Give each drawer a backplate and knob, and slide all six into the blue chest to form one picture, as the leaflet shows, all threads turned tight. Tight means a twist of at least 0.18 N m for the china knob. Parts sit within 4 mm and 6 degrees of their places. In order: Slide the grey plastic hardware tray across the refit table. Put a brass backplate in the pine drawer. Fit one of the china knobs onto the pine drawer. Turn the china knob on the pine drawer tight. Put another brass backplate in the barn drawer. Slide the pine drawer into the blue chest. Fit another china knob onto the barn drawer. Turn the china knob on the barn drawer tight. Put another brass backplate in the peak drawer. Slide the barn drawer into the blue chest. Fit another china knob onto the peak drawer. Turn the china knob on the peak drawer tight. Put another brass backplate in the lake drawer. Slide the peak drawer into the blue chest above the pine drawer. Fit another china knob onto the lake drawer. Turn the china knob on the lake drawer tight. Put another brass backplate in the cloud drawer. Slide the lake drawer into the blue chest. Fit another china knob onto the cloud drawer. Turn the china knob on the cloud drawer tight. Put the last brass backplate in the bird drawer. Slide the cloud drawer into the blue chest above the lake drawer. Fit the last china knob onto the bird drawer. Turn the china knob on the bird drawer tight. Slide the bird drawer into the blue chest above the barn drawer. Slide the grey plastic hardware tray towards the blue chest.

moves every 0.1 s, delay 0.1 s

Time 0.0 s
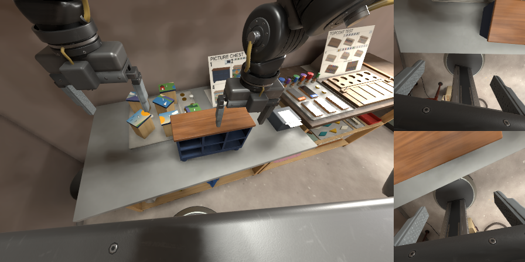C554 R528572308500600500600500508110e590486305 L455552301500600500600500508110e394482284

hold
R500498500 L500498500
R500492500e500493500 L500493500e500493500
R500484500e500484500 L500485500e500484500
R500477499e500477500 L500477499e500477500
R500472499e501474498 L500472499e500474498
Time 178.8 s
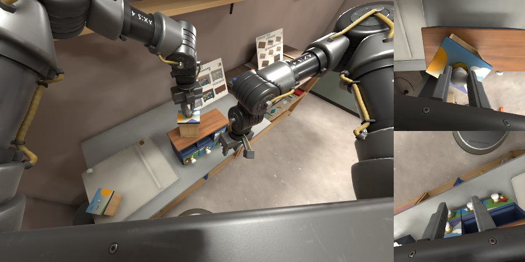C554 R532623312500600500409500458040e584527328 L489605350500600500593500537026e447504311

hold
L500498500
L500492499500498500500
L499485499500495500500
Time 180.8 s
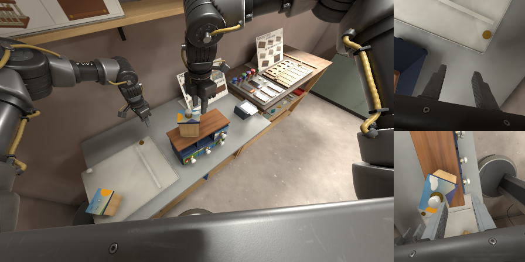C554 R498589341501600499568499427040e554500320 L429639361500600500421500561043e399540316

R481525518501473501500 L465557507500448501500
R494522508500486500500 L469557507501451501500
R501514501501495500500 L472559506501455501500
L474560505501459500500
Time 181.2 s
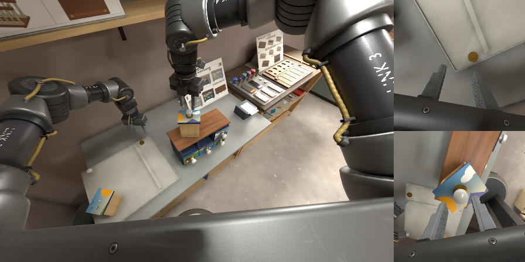C554 R489597349500600500592499461040e542505320 L415662363500600499400500494043e398560314

L478557504501466500500
R500500500500500500500 L482553503501472500500e543552496
R500500500 L491541503501483501500e546544495
L499525503501492501500
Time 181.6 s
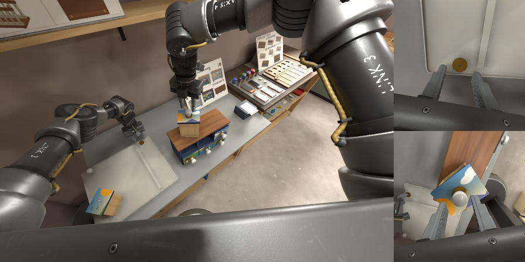C554 R489598350500600500592500462040e542506321 L405684364500600499415500447043e409581312

L503511503
L502503502
hold
hold
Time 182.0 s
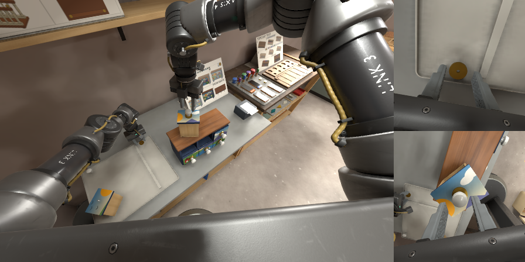C554 R489598350500600500592500462040e541506321 L405691365499600499419499441043e418590311

hold
hold
hold
R502500500 L501499501
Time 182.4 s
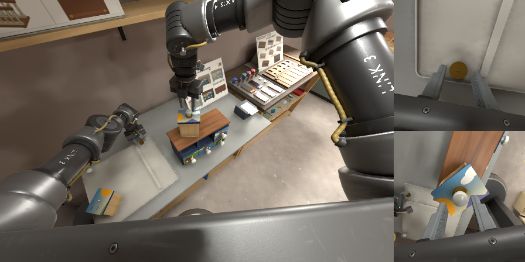C554 R489598350500600500592500462040e541506321 L405691365500600500419499442043e419590311

L501499501
hold
hold
R500509499 L500506500500499500500
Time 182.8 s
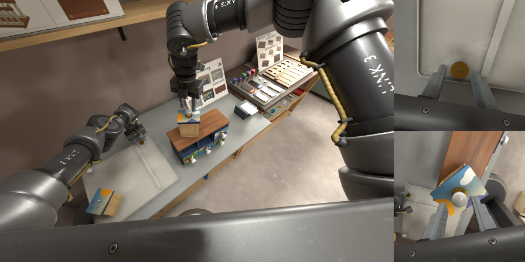C554 R489598350500600500592500462040e542506321 L405691365499600500419499442043e419590311

R500516498 L500510501
R500520498 L502510500500500499500
R500516500 L501506501500501500460
R500511500 L500503500500501500460
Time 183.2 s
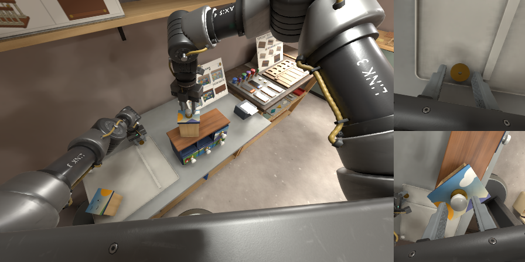C554 R489603349500600500592500462040e541509322 L405693365500600500419500441043e421593310

R500506500500500500460 L500501500500500500460
L500499500501500500468
hold
L500499500500500500500
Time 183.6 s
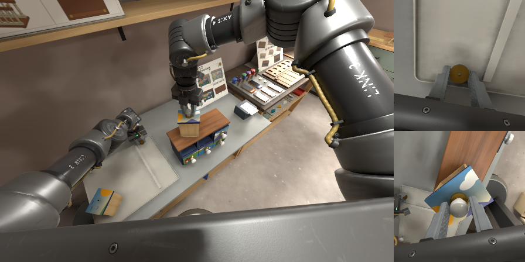C554 R489606349500600500592500462028e541511323 L405694365500600500419500441031e421594309

R500500500500502500500 L500500500
R500501500500511501500
R500502499500523501500 L500499499
R500502499500540501500 L499492499500499500500e487484506
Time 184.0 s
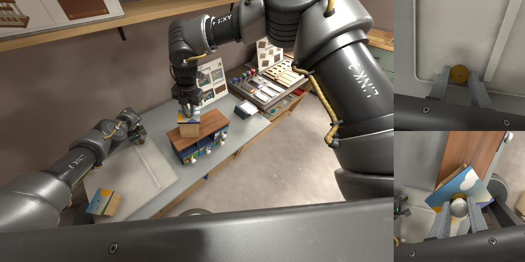C554 R489606349500600500590500457026e541512323 L405694366500600500419500441031e421594309

R500502500500553500500 L499485497500497500500e470469510
R500503500500554500500 L498476490500495500500
R500502500500548500500 L498471483500494500500
R500502499500544500500 L497466478500494499500
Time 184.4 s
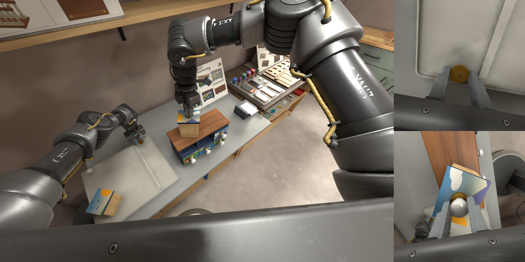C554 R489607349500600500549500413026e542516325 L405690364499600500421499438031e410584312

R500502499500547500500e503505502 L496465467499491499500
R501502499500552501500 L494463457499487499500
R500502500500557500500e501500500 L492464447499483500500
R500502500500562500500e501500500 L491465439499481500500
